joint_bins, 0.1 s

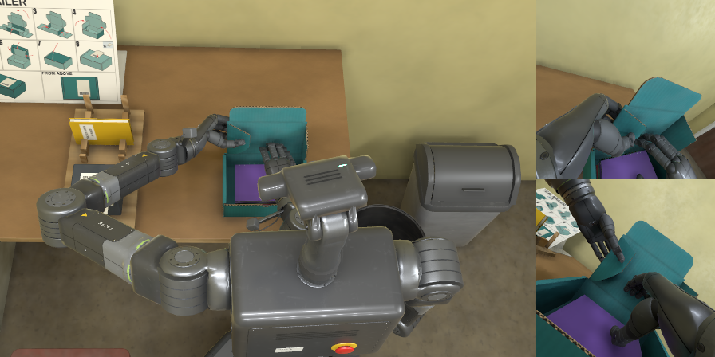R joints 3 6 -46 99 -63 -38 69, 456 30 882, 70 13 -70, 69 13 71, 70, tips 16 5 122, 21 90 125, 4 90 125, -12 90 121, -28 93 108. L joints 60 52 -91 94 1 7 139, 499 98 959, -4 -91 -42, -100 5 0, 15, tips 15 -31 123, 21 -60 125, 4 -62 124, -13 -60 122, -27 -61 109. Torso joints 375. Base. Camera -437 169 2420, 48 -8 -87, -7 -100 5

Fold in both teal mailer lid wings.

128 128 128 128 128 128 128 226 128 128 128 128 128 128 128 128 128 128 128 128 128 128 128 128 128 128 128 128 128 128 2 127 127 128 128 129 128 128 129 128 129 130 128 128 129 128 128 128 128 128
